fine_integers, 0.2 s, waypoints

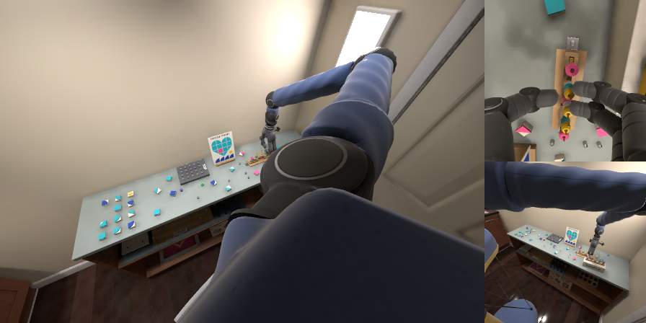R 385 -869 79, 0 4 -100, -86 52 2, 15, tips 0 -21 158, 15 18 160, -15 16 160. Base. Head -58 48. Camera 94 -79 879, 35 -57 -75, -85 -52 0
38467,-86894,7875,-15319,27195,520,1544,0,-2055,15837,1517,1842,15967,-1517,1636,15992,0,0,0,-10209,8370

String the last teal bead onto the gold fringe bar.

38872,-90843,9108,-12098,28590,643,2344,0,-2395,15835,1517,2212,15960,-1517,2270,15989,8,4,10,-10203,8370
